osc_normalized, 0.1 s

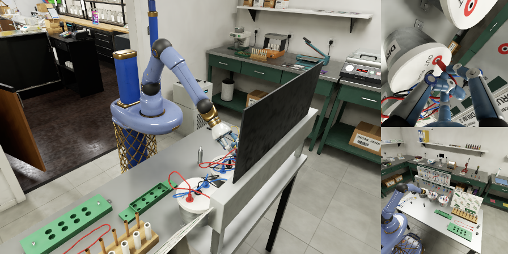R 693 -63 152, 75 -5 -66, 66 1 75, 17, tips 0 28 102, 8 7 144, -9 6 144. Base. Camera 1103 -832 794, -56 65 -51, 75 66 2

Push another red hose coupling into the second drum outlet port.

[0.001, 0.007, -0.005, 0.023, 0.071, -0.010, 0.96, 0.000, 0.000, 0.000, 0.000, 0.000, 0.000, 0.000, 0.000, 0.000, 0.000, 0.000, 0.000]
